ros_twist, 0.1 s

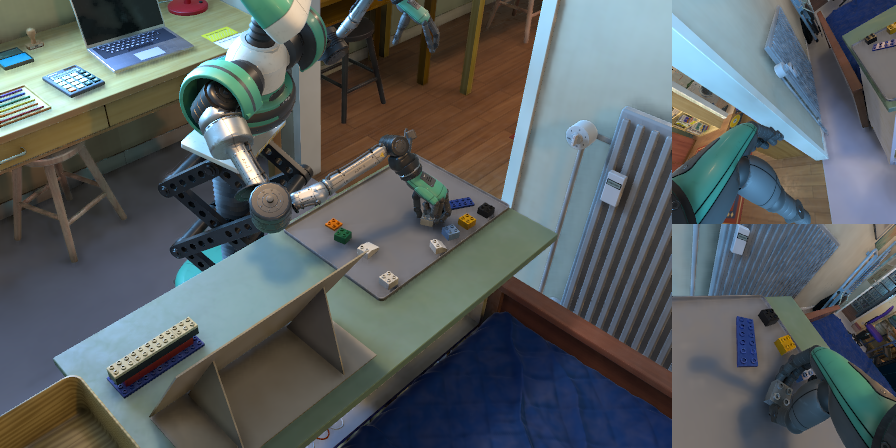R 589 -102 25, -1 0 -100, 100 6 -1, 29, tips 15 23 124, 24 67 126, 6 67 126, -10 40 66, -21 39 60. L 362 436 211, 0 0 -100, -100 0 0, 96, tips 15 12 123, 21 -106 124, 4 -106 125, -13 -107 122, -28 -104 102. Base. Camera 876 -1442 1115, -29 71 -64, 92 38 1

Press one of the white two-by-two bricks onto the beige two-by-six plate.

right_twist: {linear: {x: 0.000, y: 0.000, z: 0.000}, angular: {x: 0.00, y: 0.00, z: 0.00}}
right_gripper: {position: 0.013}
right_thumb: {thumb_x: 0.010, thumb_y: 0.132, thumb_z: -0.034}
right_index: {index_x: -0.013, index_y: -0.060, index_z: -0.017}
right_middle: {middle_x: -0.005, middle_y: -0.047, middle_z: -0.019}
right_ring: {ring_x: 0.000, ring_y: 0.000, ring_z: -0.021}
right_little: {little_x: 0.002, little_y: -0.001, little_z: -0.023}
left_twist: {linear: {x: 0.000, y: 0.000, z: 0.000}, angular: {x: 0.00, y: 0.00, z: 0.00}}
left_gripper: {position: 0.096}
left_thumb: {thumb_x: 0.000, thumb_y: 0.000, thumb_z: 0.000}
left_index: {index_x: 0.000, index_y: 0.000, index_z: 0.000}
left_middle: {middle_x: 0.000, middle_y: 0.000, middle_z: 0.000}
left_ring: {ring_x: 0.000, ring_y: 0.000, ring_z: 0.000}
left_little: {little_x: 0.000, little_y: 0.000, little_z: 0.000}
cmd_vel: {linear: {x: 0.000, y: 0.000}, angular: {z: 0.00}}
